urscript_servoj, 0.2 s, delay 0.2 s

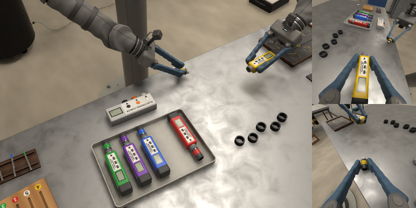R joints 88 14 -128 88 34 8 -133, 520 147 838, 10 83 -56, 99 -12 0, 20. L joints 56 73 -77 79 -49 58 -107, 566 399 880, 40 -73 -56, -88 -47 -1, 34. Camera 1248 -18 1566, -62 7 -78, 11 99 0
servoj([1.5319, 0.2382, -2.2290, 1.5420, 0.5868, 0.1449, -2.3295]) # right
rq_move(213) # right
servoj([0.9764, 1.2712, -1.3508, 1.3772, -0.8477, 1.0198, -1.8623]) # left
rq_move(186) # left

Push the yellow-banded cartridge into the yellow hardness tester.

servoj([1.6364, 0.3101, -2.2146, 1.6655, 0.7232, 0.1100, -2.3889]) # right
rq_move(255) # right
servoj([0.9442, 1.2617, -1.2959, 1.4640, -0.8443, 1.0100, -2.1592]) # left
rq_move(206) # left
